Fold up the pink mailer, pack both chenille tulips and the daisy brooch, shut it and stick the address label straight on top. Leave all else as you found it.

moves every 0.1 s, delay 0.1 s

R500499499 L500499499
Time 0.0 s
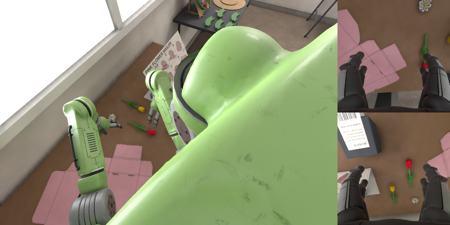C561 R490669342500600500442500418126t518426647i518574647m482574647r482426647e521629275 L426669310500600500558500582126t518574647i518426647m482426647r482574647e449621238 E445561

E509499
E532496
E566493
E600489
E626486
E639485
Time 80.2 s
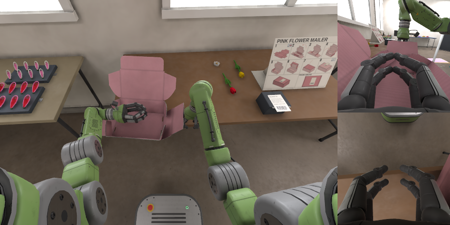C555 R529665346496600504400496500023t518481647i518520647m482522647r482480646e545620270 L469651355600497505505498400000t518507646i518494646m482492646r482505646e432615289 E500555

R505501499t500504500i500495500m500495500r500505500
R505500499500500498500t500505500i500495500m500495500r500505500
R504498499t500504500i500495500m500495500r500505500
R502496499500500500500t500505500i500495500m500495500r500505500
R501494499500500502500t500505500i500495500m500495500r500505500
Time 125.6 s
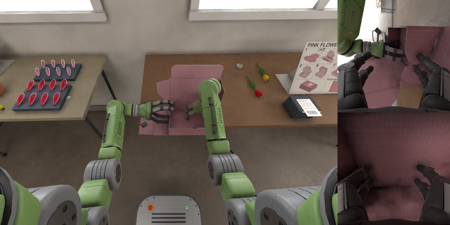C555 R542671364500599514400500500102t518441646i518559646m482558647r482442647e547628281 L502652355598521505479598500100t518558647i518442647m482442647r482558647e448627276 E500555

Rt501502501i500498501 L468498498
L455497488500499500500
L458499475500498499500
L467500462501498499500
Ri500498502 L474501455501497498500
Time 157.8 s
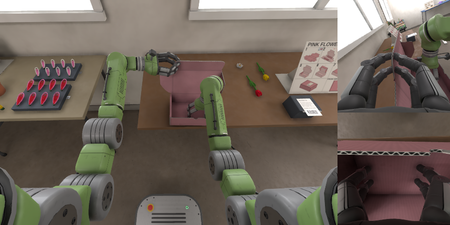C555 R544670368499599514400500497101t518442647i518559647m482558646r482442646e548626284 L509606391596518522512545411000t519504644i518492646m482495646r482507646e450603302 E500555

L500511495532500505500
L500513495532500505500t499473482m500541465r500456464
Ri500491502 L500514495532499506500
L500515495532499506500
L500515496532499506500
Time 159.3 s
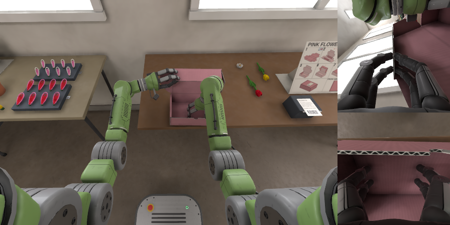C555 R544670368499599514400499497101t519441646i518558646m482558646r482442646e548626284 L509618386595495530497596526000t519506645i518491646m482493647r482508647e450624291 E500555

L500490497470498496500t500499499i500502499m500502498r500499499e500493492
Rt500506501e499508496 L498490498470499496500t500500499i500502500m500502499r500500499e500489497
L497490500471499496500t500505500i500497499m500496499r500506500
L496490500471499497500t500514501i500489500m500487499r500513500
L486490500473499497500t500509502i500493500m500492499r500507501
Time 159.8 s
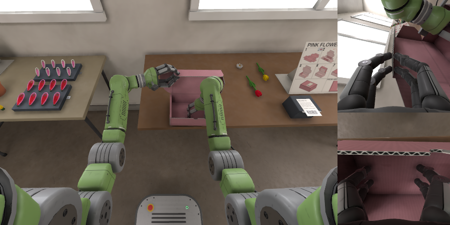C555 R544671368499599514400499497101t518442647i518558647m482558646r482442646e548627284 L508614385594505533503597475005t519509644i518488646m482489647r482511646e450620289 E500555

L468491499477499497500t500510502i500490501m500490500r500508501
L456495499479498496500i500495500m500496500r500504500
L453499500479497496500t500509500i500492500m500492500r500508499
L462508503477497496500t500506500i500495500r500507500
Ri500491502 L476518507474498495500
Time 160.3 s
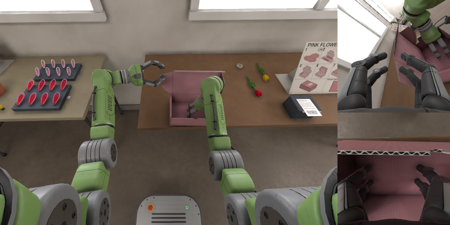C555 R544671368499599514400499497101t518442647i518558647m482558646r482442646e548627284 L490612385594512532511578438032t519524647i518476646m482477646r482522646e444616290 E500555

L486526508472498495500t500503500i500497500m500496500r500504500
L488527509472498495500t500504500i500495500m500495500r500505500
Ri500490502 L488527509471498495500
L488527509471497495500
L488527509471497495500t500505500i500495500m500496500r500505500
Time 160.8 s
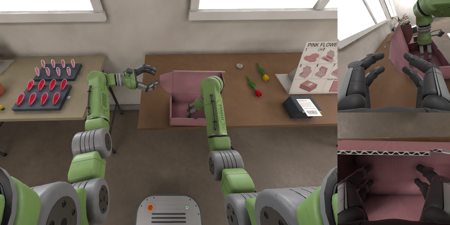C555 R544671368499599514400499497101t518442647i518558647m482558646r482442646e548627284 L482623389594518528519542411042t519529647i518471646m482471646r482529647e440611296 E500555

L488527509472497495500m500496500
L491521507478498496500
L496511503489499498500
L500503501497499500500
L501500500
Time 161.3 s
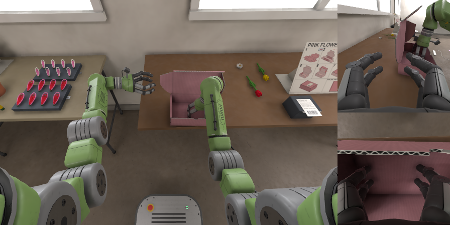C555 R544671367499599514400499497101t519442647i518558646m482558646r482442646e548627284 L477634392595520523524502403052t519534647i518466646m482466646r482533647e436606304 E500555

hold
Rt500507501 L510500501
L527500501
L539500498499500500500
L540500493
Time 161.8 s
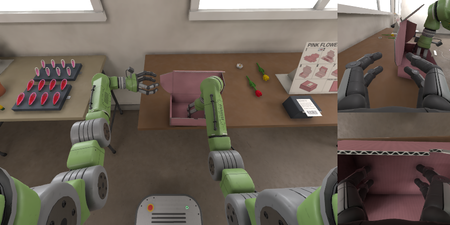C555 R544671368499599514400499497100t518442647i518558646m482558646r482442646e548627284 L484634392595521524524502403052t519534647i518466646m482466646r482534647e438607303 E500555

L528500486t500499500i500501500m500501500r500499500
L513500477502501500500t500490498i500514497m500514497r500486497
L505501471504501500500t500498500i500502500m500502500r500498500
L505502470505500500500t500493499i500510498m500510498r500489498
L510502471504500499500t500503501i500496501m500497501r500504501
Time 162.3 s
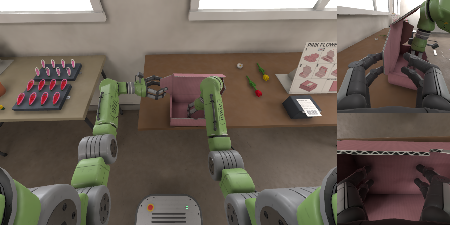C555 R544671368499599514400499497100t518442647i518558646m482558646r482442646e548627284 L493635382595521525524505403040t519529646i518473645m482470646r482527646e444614292 E500555

L516501474i500497501m500499501
L523498481499500500500
L528495491495497500500i500500501m500499501r500503501e510500485
Re499503495 L531494500492493500500t500497499i500505499m500505499r500495499e511497488
L532494508492490501500t500493499i500511498m500510498r500491498
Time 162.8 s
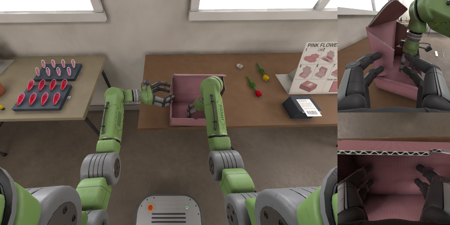C555 R544671368499599514400499497100t518442647i518558646m482558646r482442646e548628284 L503634373594521528528503404050t519531646i518465647m482469647r482530646e449619279 E500555

L529495515492488502500t500493499i500513498m500510498r500489498
L525497521492487502500t500493499i500512498m500510498r500490498
L521499525491488503500t500492499i500510499m500509498r500490498
L519501527491488503500t500492499i500509499m500510498r500490498
L516502529492489503500t500492498i500509499m500510498r500490498
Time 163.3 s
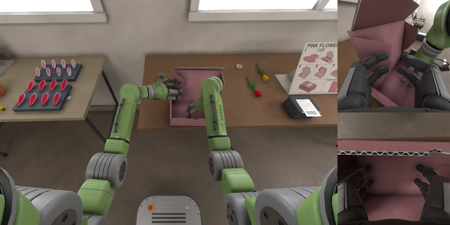C555 R544672368499599515400500497100t518442647i518558646m482558646r482442646e548628284 L515633382585529543547490412022t519520645i518482643m482483644r482515644e454617278 E500555

L513504529492489503500t500492498i500509498m500510497r500490497
L507504517497493503500t500505502i500492504m500493503r500509504
L500502495506500501500i500488505
L493501478512505499500i500484506m500489504
L489500473514507498500i500488504
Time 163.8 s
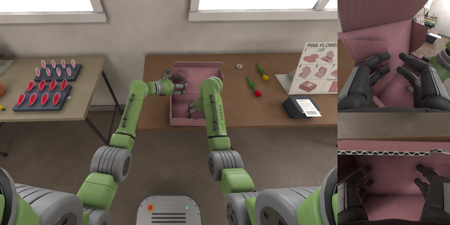C555 R544672368499599514400500497100t518442647i518558647m482558646r482442646e548628284 L518634388580533550556490418020t519519646i518483646m482483645r482517646e457615282 E500555

L484500473513510497500i500491503
Rt500506501 L476502475510513497500i500494501r500501500
L467503481506515498500
L459504491502516498500i500499499
L454504500500517498500t500502500i500499499m500497500r500503500
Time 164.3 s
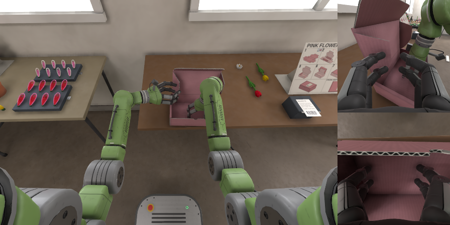C555 R544672368499599515400499497100t518442647i518558647m482558646r482442646e548628284 L506635376590522538539503408032t519521646i518473648m482480646r482520647e451621274 E500555

Rt500505501 L452504504498517499500i500503499
L461502504498513500500i500503499
L479500502
Li500502499
L501500500
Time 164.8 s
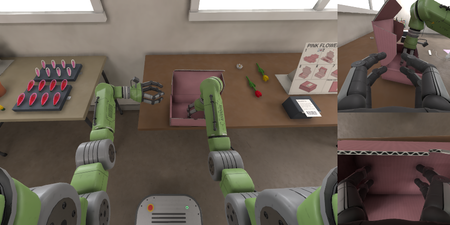C555 R544672368499599514400500497100t518442647i518558646m482558646r482442646e548628284 L490636376596521519520500402031t519523646i518476647m482477646r482523647e443616288 E500555

hold
R501502497 L489500501500498500500
R500487497 L468500502500493500500
R500467498503500499500t500506500i500492500m500494500r500506500 L451500503500490500500
R499450498507500500500t500501499i500498499 L445499501500489500500
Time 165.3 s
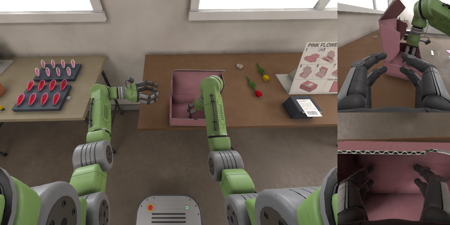C555 R544670366500599514400500498090t518446647i518552648m482558646r482442646e547627283 L483636376595521523524500403030t519523646i518477646m482477646r482523647e441616286 E500555

R501446495509501500500t500506499i500496498m500490500r500511500 L444499500500488500500
R504447492509502500500t500507499i500491499m500487500r500513500 L445499501500488500500
R512454487508504501500t500508500i500491500m500487501r500513501 L446499502500488500500
R522466480507507501500t500507500i500495500m500494500r500506500 L447500503500488500500
R532477471506511501500t500506500i500495500m500495500r500505500e509505476 L447500503500488500500
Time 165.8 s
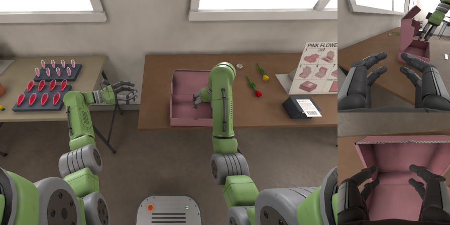C555 R547643363500596529400499502070t518456646i518542647m482542647r482458647e548622279 L452636378587521544545500411030t519523646i518477646m482477646r482523647e433616282 E500555

R540481463505514501500t500506500i500495500m500495500r500505500e506504485 L446499503500488500500e481495499
R544489459503516502500i500495500m500495500r500505500 L458499501500491500500
R545501458499517502500t500505500i500496500m500495500r500505500 L479499500
R544517460494517503500i500494499m500495499r500505499
R543528464489517503500t500502500i500499500m500498500r500502500 L501500500
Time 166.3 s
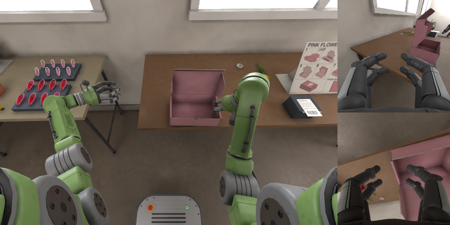C555 R567638345505594533404496527056t518464647i518536647m482536647r482464647e553625265 L432635380581520556557500418030t519523646i518477646m482477646r482523647e425614281 E500555

R540535466487517504500t500504499i500494499m500494499r500506499
R539536466486516504500t500501500i500501500m500501500r500499500
R530529473489513503500t500499500m500501500
R515514485494507501500t500498501i500503501r500497501
R504504495
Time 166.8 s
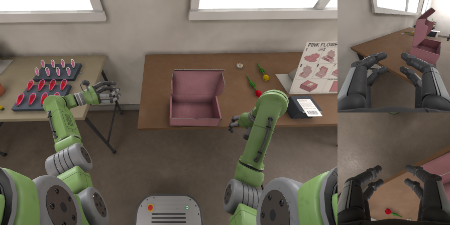C555 R584653330504599514414497550051t518466646i518533646m482534646r482466646e555625257 L432636380580521556557500418030t519523646i518477646m482477646r482523647e425614281 E500555

hold
hold
hold
hold
L500498498
L500497497
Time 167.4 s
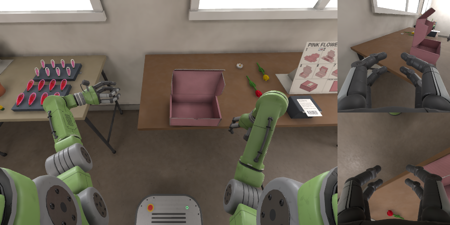C555 R585654329505599512415498552054t518465647i518535647m482535646r482465647e555625257 L432636380580521556557500418030t519523646i518477646m482477646r482523647e425614281 E500555

hold
hold
hold
B500499501
B500495504
B501488508
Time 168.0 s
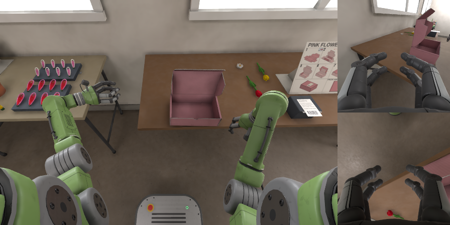C555 R585654329505599512415498552054t518465647i518535647m482535646r482465647e556625257 L432635379580521556557500418030t519523646i518477646m482477646r482523647e425614281 E500555

L502499499 B503480512
B504472516
R503501500 B504465521
B505458526
B506452529
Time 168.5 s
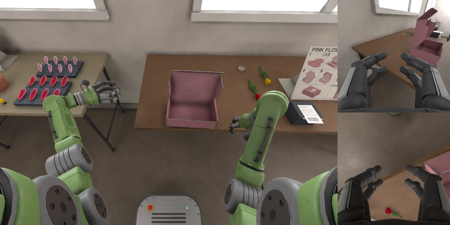C555 R586654329505599512415498552054t518465647i518535647m482535646r482465647e554625257 L433635379580521556557500418030t519523646i518477646m482477646r482523647e424614281 E500555

B508447532
B508442536
B509438539
B510433541
B511430543
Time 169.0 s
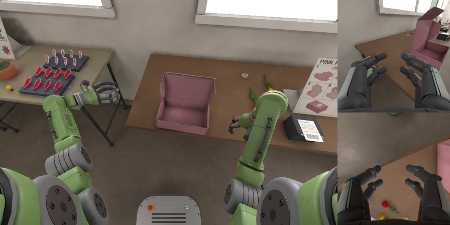C555 R585654329505599512415498552054t518465647i518535647m482535646r482465647e553625256 L432635380580521556557500418030t519523646i518477646m482477646r482523647e423614282 E500555

B511427545
B511427545
B511426545
B511426545
B511427546
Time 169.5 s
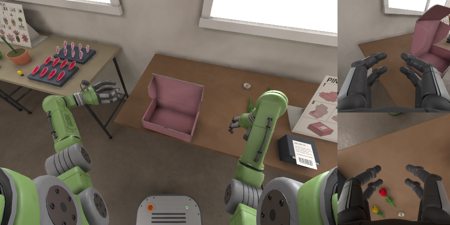C555 R585654329505599512415498552054t518465647i518535647m482535646r482465647e552625256 L432635380580521556557500418030t519523646i518477646m482477646r482523647e422614282 E500555

B511428545
B510430543
B509433540
B509438538
B508442536
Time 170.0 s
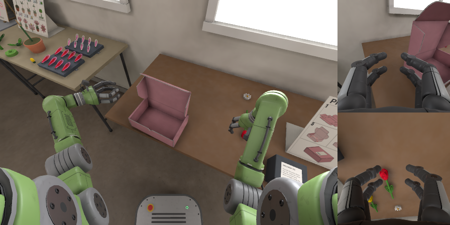C555 R585654329505599512415498552054t518465647i518535647m482535646r482465647e552625256 L432635380580521556557500418030t519523646i518477646m482477646r482523647e422614282 E500555

B507448533
B506453529
B506459525
B505466521
B503473517
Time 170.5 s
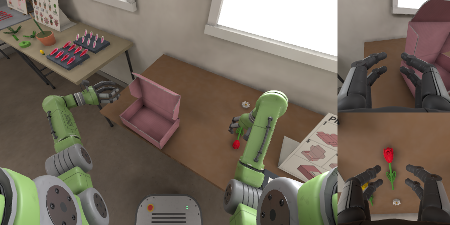C555 R585654329505599512415498552054t518465647i518535647m482535646r482465647e555625257 L432635379580521556557500418030t519523646i518477646m482477646r482523647e424614281 E500555

B502480512
B501488507
hold
hold
R499501500499500500500 Le499493501
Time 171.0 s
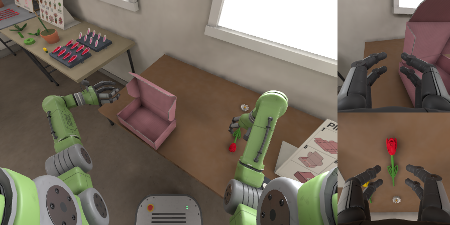C555 R585654329505599512415498552054t518465647i518535647m482535646r482465647e555625257 L432635379580521556557500418030t519523646i518477646m482477646r482523647e424614281 E500555

R505515503494500502500e505494511
R510529507490500505500e509491518 Le499494502
R510532506491500504500e507497515
R505526503e503503506
R501523499
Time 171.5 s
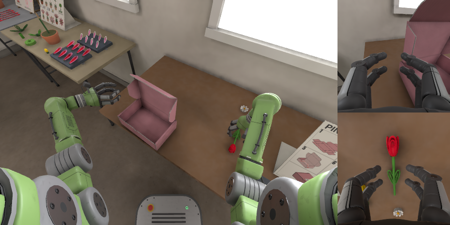C555 R588667330500600500415500552054t518465647i518535647m482535646r482465647e558625262 L432638379580521556557500418030t519523646i518477646m482477646r482523647e424614281 E500555

R500520498
R500512498
hold
R500500500
hold
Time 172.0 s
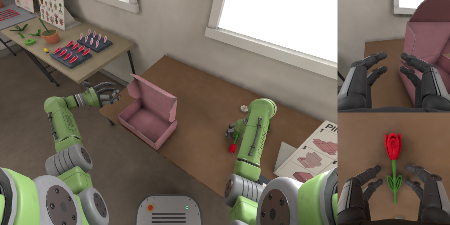C555 R588673330500600500415500552054t518465647i518535647m482535646r482465647e558628262 L432637379580521556557500418030t519523646i518477646m482477646r482523647e425614281 E500555

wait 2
Rt500505500i500495500m500495501r500505500
hold
Rt500506500i500495500m500495500r500505500
Rt500506500i500494500m500494500r500506500
Rt500506500i500494500m500494500r500505500
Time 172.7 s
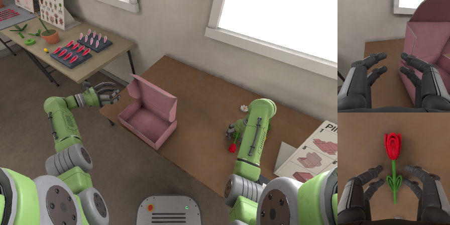C555 R588673330501600500415500552046t518469647i518531647m482531647r482469647e558628261 L432637379580521556557500418030t519523646i518477646m482477646r482523647e425614281 E500555

Rt500506500i500494500r500506500
Rt500506500i500494500m500494500r500506500
Rt500506500i500494500m500499500r500501500
Rt500506500i500494500
Rt500506499i500494499
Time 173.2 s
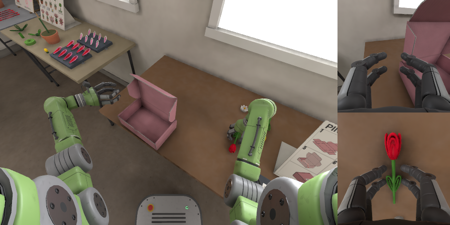C555 R588673331501600500415500552030t518478647i518523647m482526647r482474647e558628261 L432637379580521556557500418030t519523646i518477646m482477646r482523647e425614281 E500555

Rt500506499i500494499m500499499
Rt500505500i500495500
Rt500504500i500496500
Rt500504501i500496501
Rt500505500i500495500
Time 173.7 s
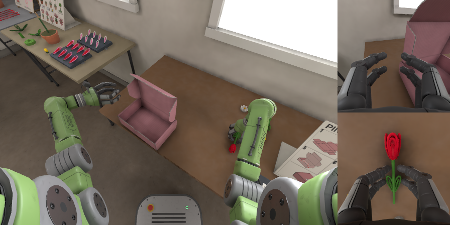C555 R588673330501600500415500552012t518487647i518515647m482526647r482473647e558628261 L432637379580521556557500418030t519523646i518477646m482477646r482523647e425614281 E500555

Rt500505500i500495500
Rt500501500i500494500
Rt500503499i500496499m500496500r500504499
Rt500507496i500490495m500490497r500511497
Rt500512494i500485492m500484495r500517495
Rt500513494i500483492m500484495r500517495
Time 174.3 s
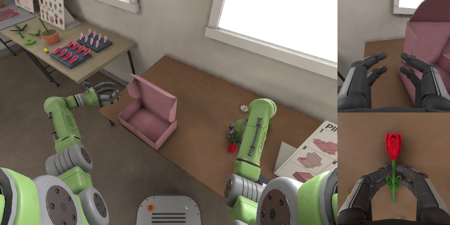C555 R588673331501600500415500552005t518490647i518511648m482525647r482474647e558628262 L432637379580521556557500418030t519523646i518477646m482477646r482523647e425614281 E500555

Ri500484492
Rt500511495i500484492m500487496r500513496
hold
Ri500484492r500511496
hold
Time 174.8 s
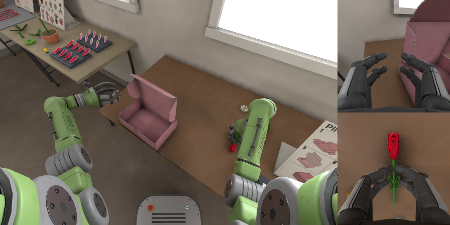C555 R588673330501600500415500552001t518493646i518509646m482520645r482480646e558628261 L432637379580521556557500418030t519523646i518477646m482477646r482523647e425614281 E500555

hold
Rm500491497r500509497
hold
R501500500
hold
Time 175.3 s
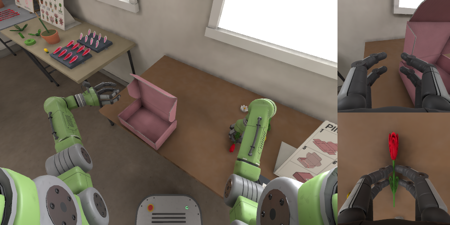C555 R588673330500600500415500552000t518493646i518509645m482518645r482482645e558628262 L432637379580521556557500418030t519523646i518477646m482477646r482523647e425614281 E500555

Rm500493498r500506498
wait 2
R500489499
R500476499
R500463499505499498500
R498456498509500496500
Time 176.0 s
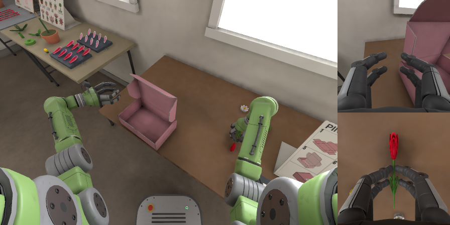C555 R588669331501600501415500552000t518493646i518508645m482517645r482482645e558626262 L432637379580521556557500418030t519523646i518477646m482477646r482523647e425614281 E500555

R491450500513503495500
R481451504514506496500
R465465511511511499500
R450481518507516502500e491495500
R443492521505519504500
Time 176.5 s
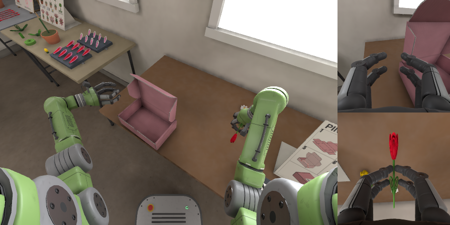C555 R580646334508598520419495558000t518493646i518508645m482517645r482482645e554621256 L432637380580521556557500418030t519523646i518477646m482477646r482523647e425614281 E500555

R441496520505519506500
R439497512504520507500
R438497501504520507500
R440498486505520507500
R444500474505520507500e496499476
